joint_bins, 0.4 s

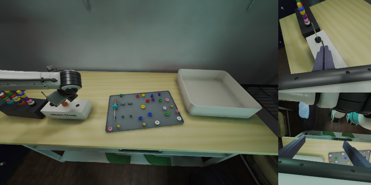R joints 157 70 -98 129 -34 115 -109, 201 -280 355, 0 0 -100, 0 100 0, 128. L joints 106 57 -122 115 56 -100 -48, 457 448 110, 21 68 -71, 96 -29 0, 2. Torso joints 333. Base. Camera 152 9 506, 71 8 -70, 11 -99 0

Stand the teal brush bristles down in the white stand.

128 128 128 128 128 128 128 255 130 129 129 129 129 127 127 44 128 128 128 128
